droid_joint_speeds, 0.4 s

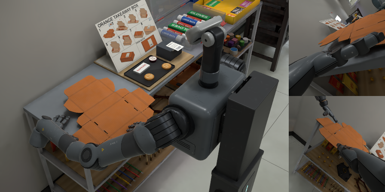R joints 3 31 -75 121 -34 -81 79, 340 -4 761, 14 0 -99, 99 4 14, 28, tips 58 103 74, 33 143 97, 6 153 101, -22 144 97. L joints 41 35 -28 51 99 -57 -72, 686 221 763, 14 -26 -95, -47 83 -30, 96, tips 124 -4 34, 34 -144 95, 6 -153 101, -22 -144 97. Torso joints 638. Base. Camera -379 865 2002, 49 -59 -65, -78 -62 -2

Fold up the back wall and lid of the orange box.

[0.00, -0.01, 0.00, 0.02, 0.00, -0.02, -0.02, 0.71, 0.000, 0.000, 0.000, 0.000, 0.000, 0.000, 0.000, -0.006, 0.005, 0.000, 0.000, 0.000, 0.04, -0.12, -0.06, 0.02, -0.10, 0.10, 0.11, 0.00, 0.000, 0.000, 0.000, 0.000, 0.000, 0.000, 0.000, 0.000, 0.000, 0.000, 0.000, 0.000, 0.000, 0.000, 0.000, 0.000]
